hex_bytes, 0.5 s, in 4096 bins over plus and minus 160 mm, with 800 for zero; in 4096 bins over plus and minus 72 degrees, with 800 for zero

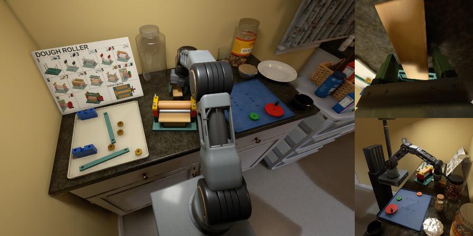R 0 546 640, -20 98 -2, 98 20 7, 68. Base. Camera 602, 0 78 63, 100 0 0

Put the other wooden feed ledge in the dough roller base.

7F57FE8078017FC802CF9800800800
